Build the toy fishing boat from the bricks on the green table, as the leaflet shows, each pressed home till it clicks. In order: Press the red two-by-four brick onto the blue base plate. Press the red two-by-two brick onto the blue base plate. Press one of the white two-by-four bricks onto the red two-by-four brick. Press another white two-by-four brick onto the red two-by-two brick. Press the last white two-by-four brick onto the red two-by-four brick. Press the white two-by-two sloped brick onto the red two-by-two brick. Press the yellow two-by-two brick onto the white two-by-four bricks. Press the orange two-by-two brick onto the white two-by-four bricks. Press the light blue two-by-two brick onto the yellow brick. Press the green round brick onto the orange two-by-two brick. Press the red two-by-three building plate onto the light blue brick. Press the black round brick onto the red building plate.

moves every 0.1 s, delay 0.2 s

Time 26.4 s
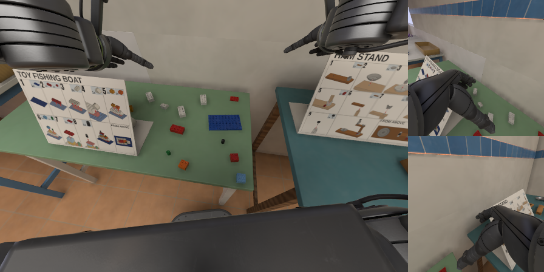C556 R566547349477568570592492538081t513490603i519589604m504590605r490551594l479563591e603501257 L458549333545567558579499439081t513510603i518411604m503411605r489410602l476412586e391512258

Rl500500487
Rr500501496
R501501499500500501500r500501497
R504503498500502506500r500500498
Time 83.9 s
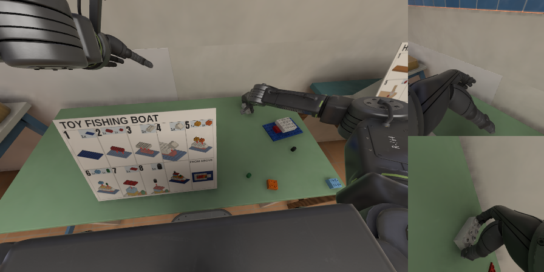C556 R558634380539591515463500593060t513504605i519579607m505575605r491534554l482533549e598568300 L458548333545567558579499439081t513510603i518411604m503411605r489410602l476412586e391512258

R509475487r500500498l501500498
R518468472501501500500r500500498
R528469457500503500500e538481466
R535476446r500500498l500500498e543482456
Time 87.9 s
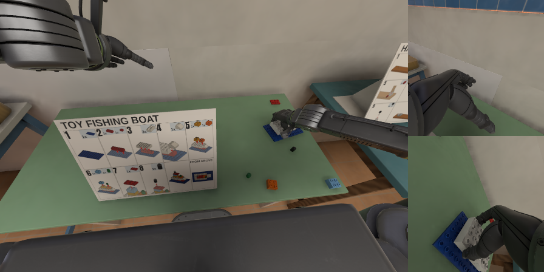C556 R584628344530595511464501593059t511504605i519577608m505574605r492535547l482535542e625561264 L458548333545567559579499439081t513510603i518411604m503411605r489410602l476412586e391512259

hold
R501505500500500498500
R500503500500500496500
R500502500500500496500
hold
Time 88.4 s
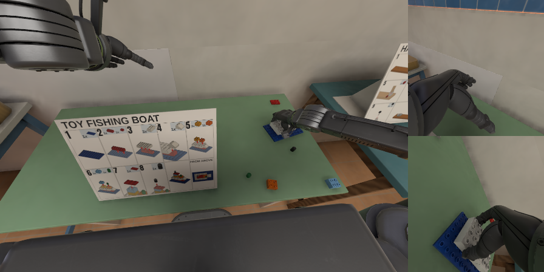C556 R585628344530595512464500593059t511504605i519577608m505574605r491536547l482535542e625561264 L458548333545567559579499439081t513510603i518411604m503411605r489410602l476412586e391512259

hold
hold
hold
R500501499t502517499i500497500m500491499
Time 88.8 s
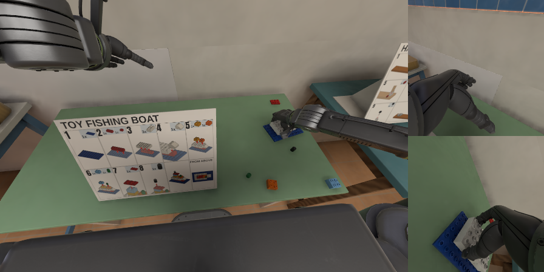C556 R584628344532594512464501593060t511504605i519577608m505574605r491536547l482535542e625561264 L458548333545567559579499439081t513510603i518411604m503411605r489410602l476412586e391512258

R500500499t499500500i500501500m500499500
R501499499t500499500m500501500
Rt500499500i500501500m500502500
R500498499t500499500i500501500m500502500
R499496499t500498500m500502500
R498486500500498500500t500494500i500504499m500508500r500499503l500499503
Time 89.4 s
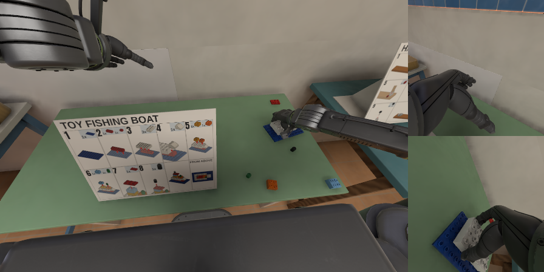C556 R584627344532594511464501593064t511501605i519579607m505576605r491536547l482535542e625560263 L458548333545567558579499439081t513510603i518411604m503411605r489410602l476412586e391512258

R495476501500496501500t501494500i501507498
R486472503499491503500i501508498r501498504l501498505
R477475505498485505500i501507498r500499504l500500503
R469481507497481506500i500504499r500500503l500500502
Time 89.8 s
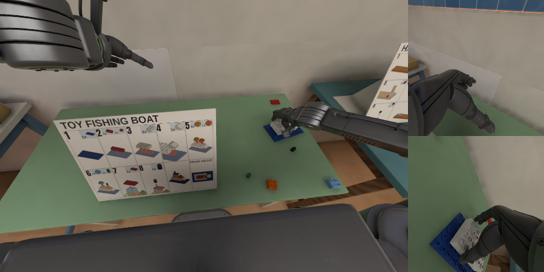C556 R584624344532594512463501593074t512495605i519581607m505583606r491535549l481534545e625560263 L458548333545567558579499439081t513510603i518411604m503411605r489410602l476412586e391512258

R465486508497478506500i501500500r500501503l500500501
R462490509497478507500i500498501r500500502l500500501e493496521
R461493510496478507500i500497500
R461495510495478506500l501500501
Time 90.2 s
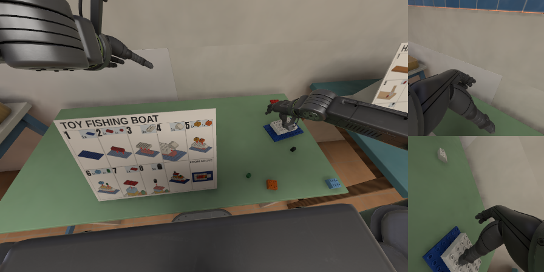C556 R576617346525596514447501585079t512494605i520587605m505584605r492534553l481534548e625559265 L458548333545567558579499439081t513510603i518411604m503411605r489410602l476412586e391512258

R461496510495477506500r500500501
R461498510495477506500i500503499
R460499510495477506500
R460500510495478505500l500499501
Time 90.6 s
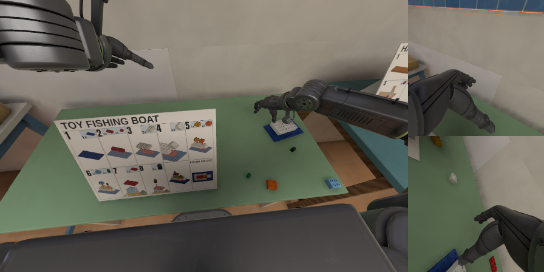C556 R563615349515598514428501569076t512494605i520581607m505584605r492534555l482534549e622558273 L458549333545567558579499439081t513510603i518411604m503411605r489410602l476412586e391512258

R460501510494478504500
R460503510494478504500
R460504510493477504500
R460506510493477503500
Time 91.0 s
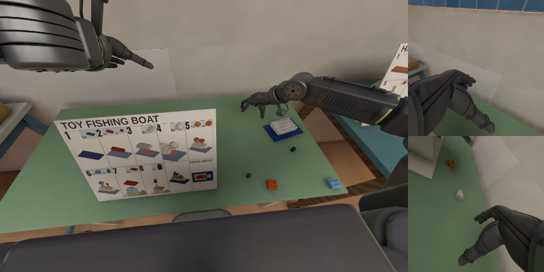C556 R549615353506599510412501547077t512494605i519582606m505584605r492534555l482533550e614559285 L458549333545567558579499439081t513510603i518411604m503411605r489410602l476412586e391512258

R461508509493478503500e467507534
R466509508495481502500
R474508506496485502500
R483506503
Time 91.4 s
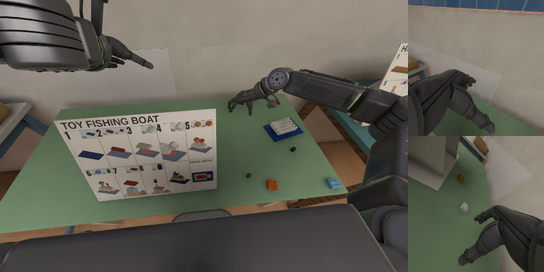C556 R538617356502600503404501527077t512494605i519582606m505584605r492534555l482533550e606562294 L458549333545567558579499439081t513510603i518411604m503411605r489410602l476412586e391512258

R491504501499495501500
hold
hold
hold
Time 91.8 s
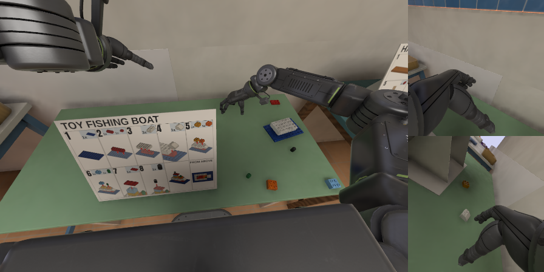C556 R531619357500600500401500514077t512494605i519582606m505584605r492534555l482533550e600563299 L458549333545567558579499439081t513510603i518411604m503411605r489410602l476412586e391512258

hold
R486501498t500505500i500499499m500495500
R471502497t500511500i500494499m500489500
R454504495t500511500i500494499m500489500
R446507494500500499500t500504500i501496498m500495500e470501520
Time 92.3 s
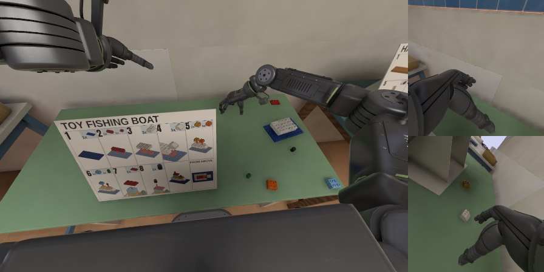C556 R530619357500600500401500513074t512496605i519582607m505583605r492534555l482533550e599564300 L458549333545567558579499439081t513510603i518411604m503411605r489410602l476412586e391512258

R449511493t500503500i501500499m500497500e470501519
R460514494i500497500
R476512496t500505500i500498500m500497500
R488508497t500500499m500499500
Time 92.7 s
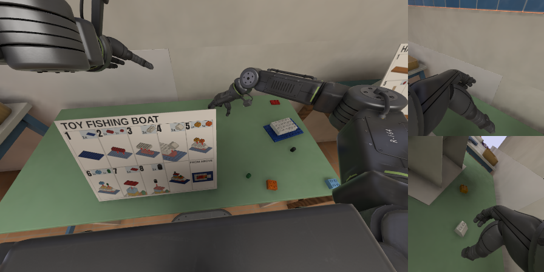C556 R515621356500600499401501513057t512505605i520575605m505573605r492534555l482533550e591564305 L458549333545567558579499439081t513510603i518411604m503411605r489410602l476412586e391512258

Rt500504500i500498500m500497500
Rt500499500m500501500
hold
hold
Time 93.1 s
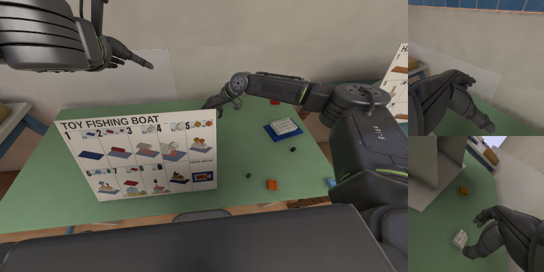C556 R509624355501600499401501513052t512508604i520573605m505571605r492534555l482533550e587565307 L458549333545567558579499439081t513510603i518411604m503411605r489410602l476412586e391512258

R500507500501501500500t500504500i500496500m500496500
R499514500t500503500i500499500m500498500
R499524499501502500500t501512499i500495500m500494499r500500498l500500499
R499529499t500500499i500499500m500499500r500499500l501500500
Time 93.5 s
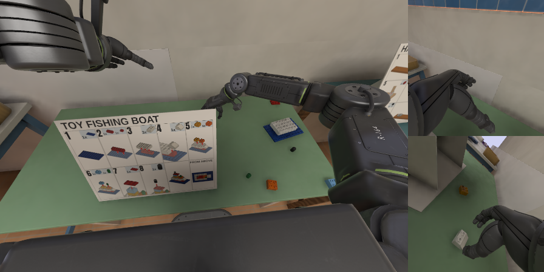C556 R509625355501600500401501514048t512509605i520570606m505570605r492534555l482533550e587565307 L458549333545567558579499439081t513510603i518411604m503411605r489410602l476412586e391512258

R500527499t500509499i500494499m500494499r500500499l500500499
R500519499t500496500i500499500m501500500r500500501l500500501
R500511499m500501500
Ri500502500
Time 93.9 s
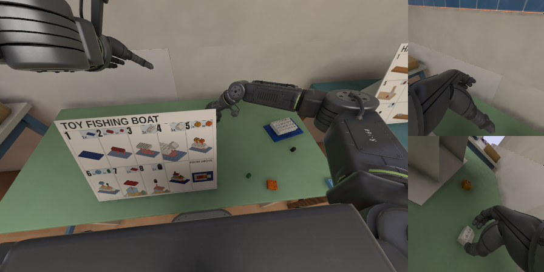C556 R509633355500600500401500515037t513516604i520565605m505565605r492534555l482533549e586569307 L458549333545567558579499439081t513510603i518411604m503411605r489410602l476412586e391512258

hold
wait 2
R500502499499500501500t500506500i500495500m500495500
R500503498
Ri500495500m500495500
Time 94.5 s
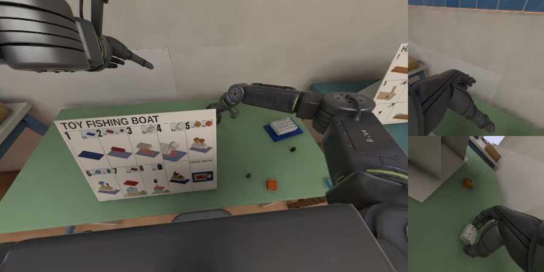C556 R509634355500600500401500515043t513511604i520567605m505567605r492534556l482533550e586571307 L458549333545567558579499439081t513510603i518411604m503411605r489410602l476412586e391512258

R500502499500501500500t500504500i500495500m500495500
Rt500503500i500496500m500496500
Rt500503500i500496500m500496500
R500501499t500504500i500499500m500499500
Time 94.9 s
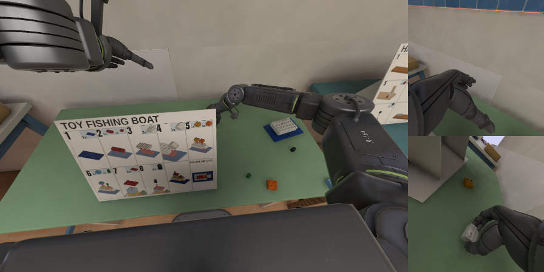C556 R509635355500600500401500515031t513517604i520561605m505561605r492534556l482533550e586571307 L458549333545567558579499439081t513510603i518411604m503411605r489410602l476412586e391512258

Rt501514497i499494499m500494498r500500498l500500498
Rt502524493i499490497m500490496l501500498
R501499499t502526491i499488496m500488495r500500497l501500498
R507488499500503500500t502526491i498486496m500486495l501501498
R516476499500506500500r500500498e517483494
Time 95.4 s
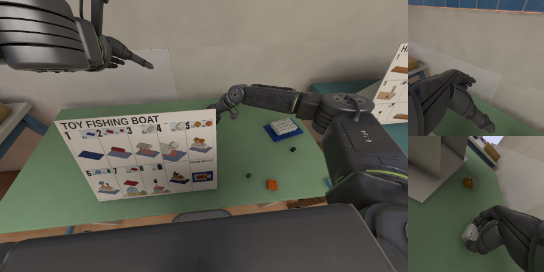C556 R509635355500600500401500516027t513520604i520559605m505559605r492534554l482533549e586571307 L458549333545567558579499439081t513510603i518411604m503411605r489410602l476412586e391512258

R532469499500512500500r500500498l500500498e530476487
R547469498500516500500r500500498l500500498e541474478
R559474497500520500500
R566478497500521500500m499487495r500500498l500500498
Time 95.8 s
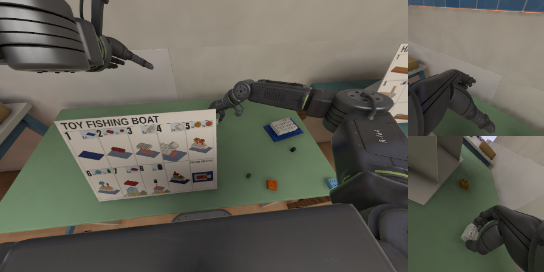C556 R517627355500600500403500526026t513520604i519558605m506558605r492534551l482533546e594565304 L458549333545567558579499439081t513510603i518411604m503411605r489410602l476412586e391512258

R569484497499522500500
R570488497499522500500
R571492497499522500500i499486496r500501498l500501499e537491458
R571494497500522500500e533492458
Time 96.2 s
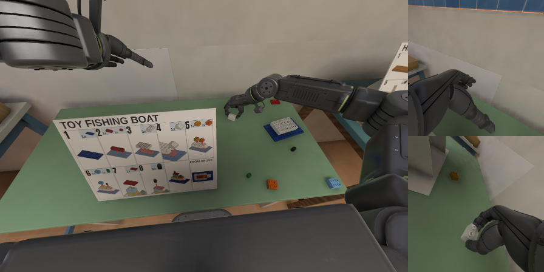C556 R538620354500600500412500548026t513520604i519558605m505558605r492534549l482533544e608560292 L458548333545567558579499439081t513510603i518411604m503411605r489410602l476412586e391512258

R572497497500522500500e529493459
R572499496500521499500
R572500496500522499500
R572501497500522499500
